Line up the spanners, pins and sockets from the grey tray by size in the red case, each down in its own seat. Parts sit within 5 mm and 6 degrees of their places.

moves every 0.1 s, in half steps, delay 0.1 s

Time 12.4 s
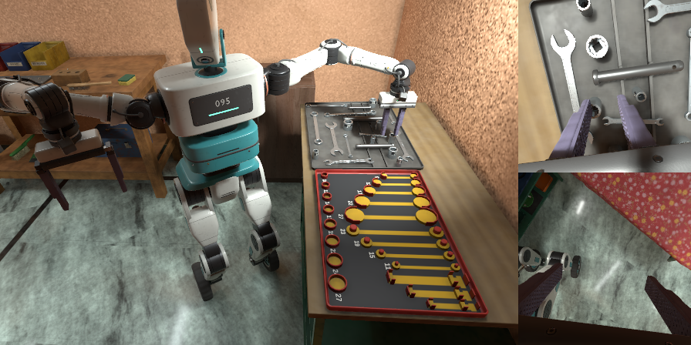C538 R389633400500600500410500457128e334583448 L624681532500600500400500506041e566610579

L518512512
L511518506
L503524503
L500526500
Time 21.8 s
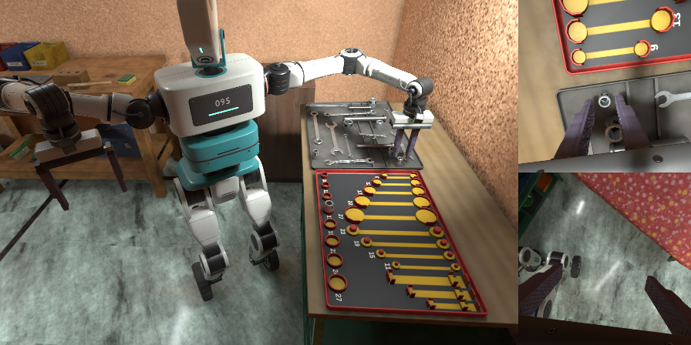C538 R389633400500600500410500457128e334583448 L623681495500600500400500506034e581613557

L500522500
L500526500
L500524500
L501520502
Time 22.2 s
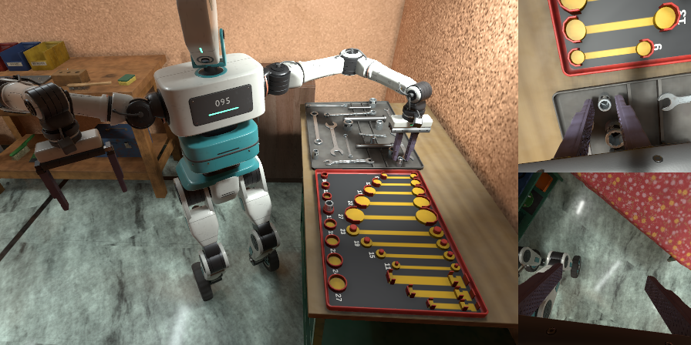C538 R389633400500600500410500457128e334583448 L624686495500600500400500506034e581613556

L500514500
L500508500500500500466
L500504500
hold
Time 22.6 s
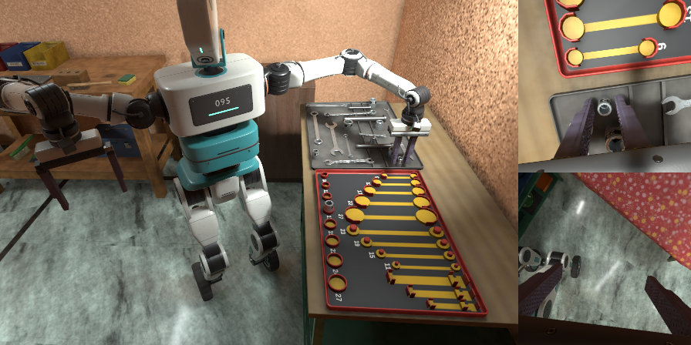C538 R389633400500600500410500457128e334583448 L623689495500600500400500506034e581613556

hold
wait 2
L500498500
L500492500
L500484500
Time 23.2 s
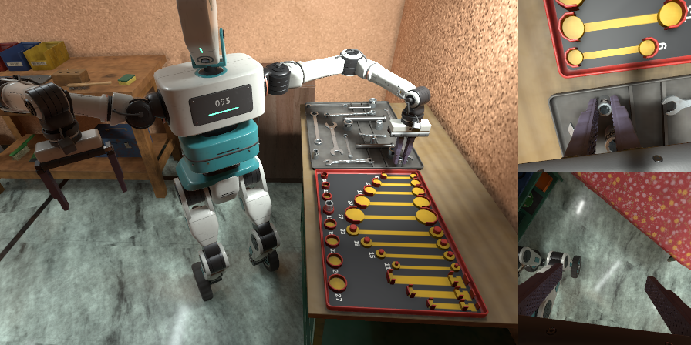C538 R389633400500600500410500457128e334583448 L623689495500600500400500506020e581613556

L500472500
L497458499
L486448493
L466448489
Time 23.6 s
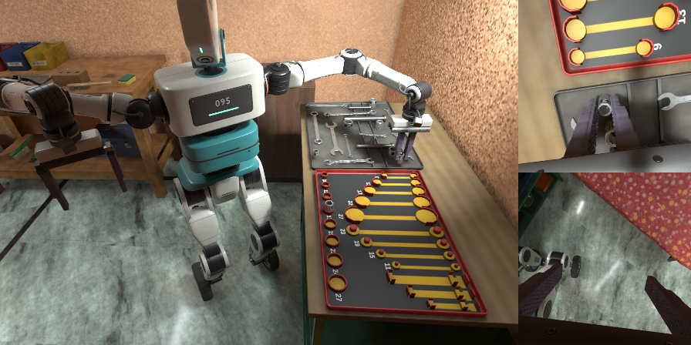C538 R389633400500600500410500457128e334583448 L623683495500600500400500506020e581613557

L435458476
L407470467
L392484463500502500500
L386494461
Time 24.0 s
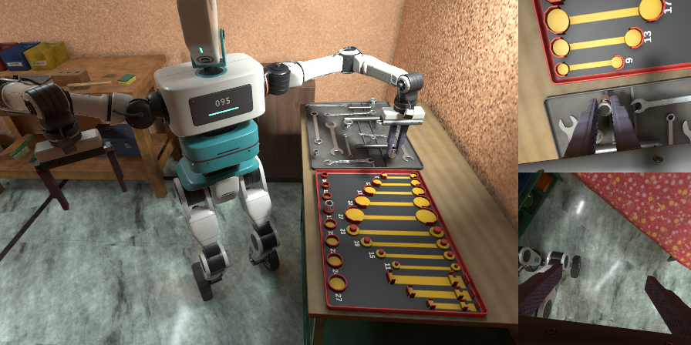C538 R389633400500600500410500457128e334583448 L610674490501600500400501506020e580612559

L384500460
L384500460
L384500460
L384502460499502503500
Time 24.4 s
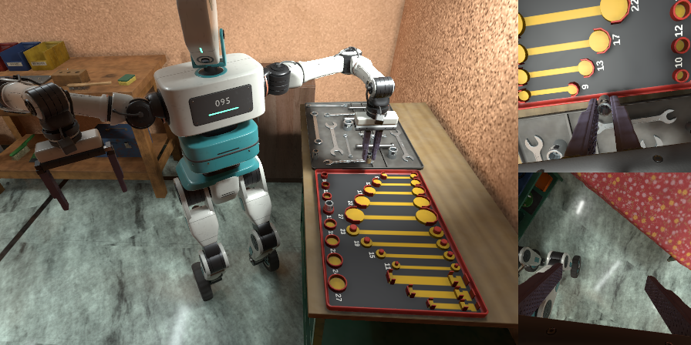C538 R389633400500600500410500457128e334583448 L586673481501600500400501507020e581612556

Re502500499 L385506459e519504439
L388510460
L403520464
L421536474
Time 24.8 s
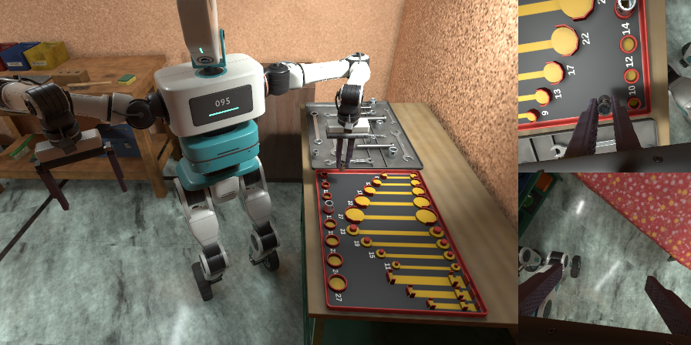C538 R389633400500600500410500457128e334583448 L561674472501600500400501508020e585613543

L451538484
L482532493
L497520497
hold
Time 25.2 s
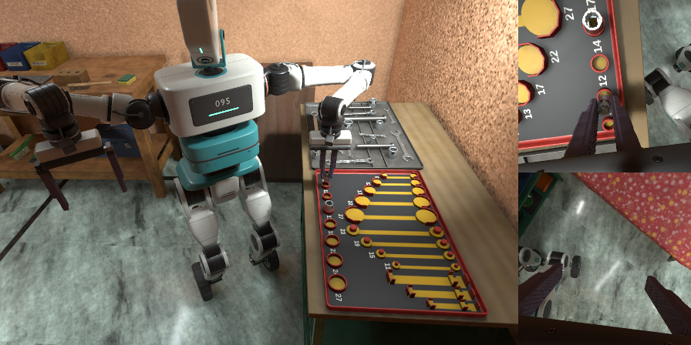C538 R389633400500600500410500457128e334583448 L549682468501600500400501508020e587616533

hold
L500498500500502500500
hold
hold
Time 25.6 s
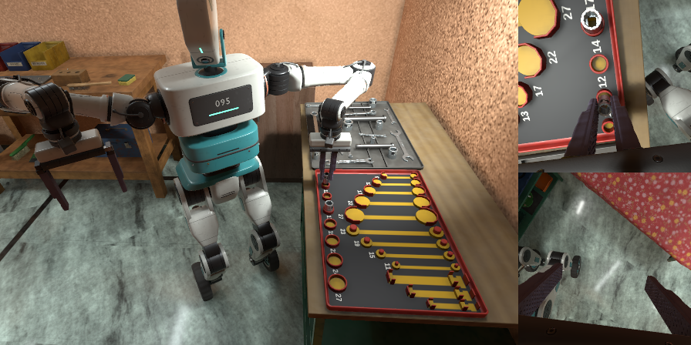C538 R389633400500600500410500457128e334583448 L549683468500600500400500509020e587616533

L500506500
L500512500
L500516500
L500520500
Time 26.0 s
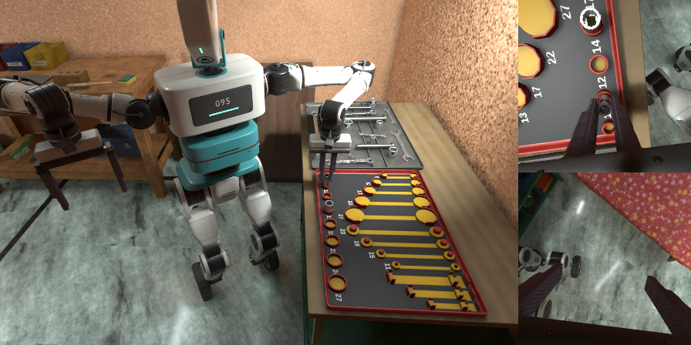C538 R389633400500600500410500457128e334583448 L549684468500600500400500509020e587616533

L500518500
L500514500
L500510500
L500506500500500500510
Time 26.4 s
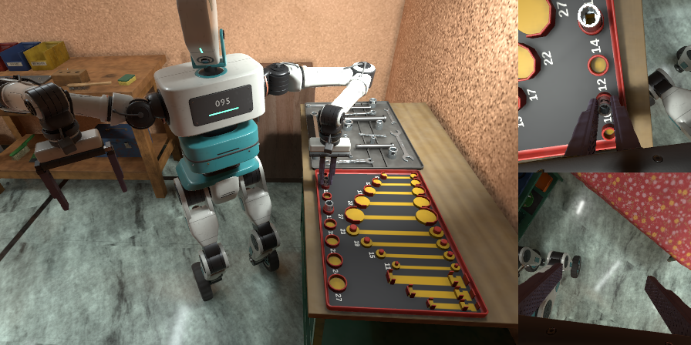C538 R389633400500600500410500457128e334583448 L549688468500600500400500509020e587618533

L500502500500500500508
hold
hold
L500498500
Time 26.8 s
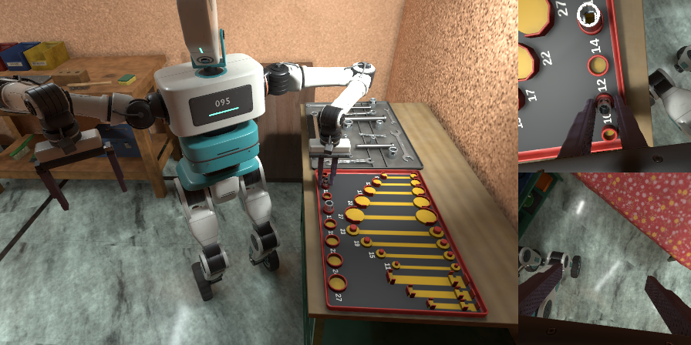C538 R389633400500600500410500457128e334583448 L549689468500600500400500509028e587618533

L500492500
L500484500
L500472500
L503460503
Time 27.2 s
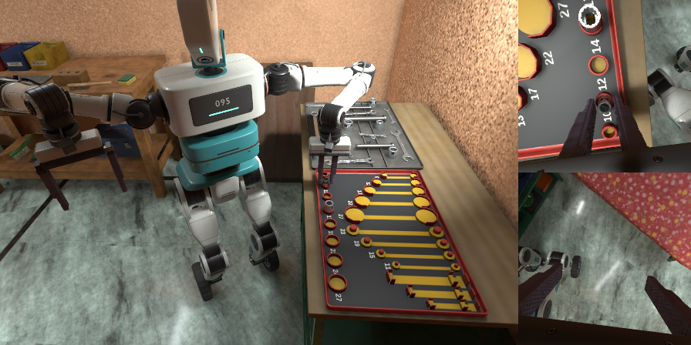C538 R389633400500600500410500457128e334583448 L549687468500600500400500509028e587617533

L517452510
L535450519
L566460536
L593476551502498499519
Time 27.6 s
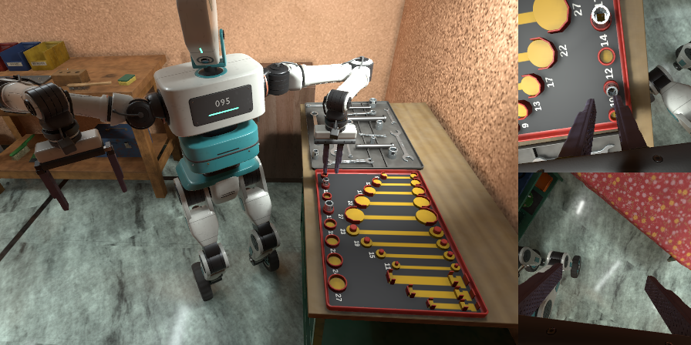C538 R389633400500600500410500457128e334583448 L553677470500600500400500509028e586615538

L605488558
L607496559
L608500561500500500500
L608500561
